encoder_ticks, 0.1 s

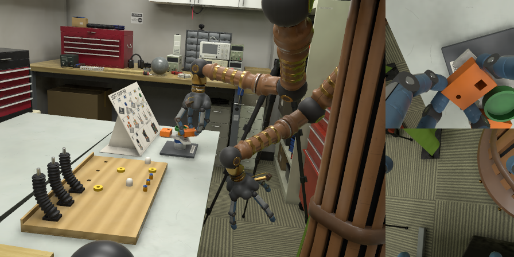R joints 4 36 -106 79 35 -103 -6, 360 16 620, 5 -52 -85, -13 84 -52, 195, tips 0 -110 179, 109 0 179, 0 109 179, -109 0 179. L joints -60 53 84 92 -53 -96 -126, 681 116 862, 0 0 -100, 13 99 0, 56, tips 0 62 178, 18 0 178, 0 -14 178, -42 0 179. Torso joints 414. Base. Camera -601 907 1311, 82 -50 -28, -50 -86 7
2098,2455,842,2949,2441,874,1980,195,0,-110,179,109,0,179,0,109,179,-109,0,179,1367,2654,3004,3097,1445,957,615,56,0,62,178,18,0,178,0,-14,178,-42,0,179,414,0,0,2048

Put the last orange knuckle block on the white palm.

2098,2455,842,2949,2441,874,1979,195,0,-110,179,109,0,179,0,109,179,-109,0,179,1367,2650,3005,3094,1449,962,618,42,0,46,175,-2,0,166,0,3,168,-20,0,170,414,0,0,2048
